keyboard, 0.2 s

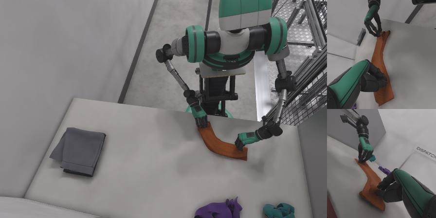R 177 1072 479, 22 81 -55, 29 -59 -75, 0, tips 15 38 125, 22 54 127, 4 53 126, -12 48 122, -28 49 110. L 374 1082 344, -11 94 -31, 98 4 -21, 0, tips 14 -41 125, 23 -53 126, 4 -53 127, -13 -47 122, -27 -49 109. Base. Camera 1950, -7 87 49, 100 8 0

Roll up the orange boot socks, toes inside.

R> d1 w3 i2 j1 x1 L> d1 w1
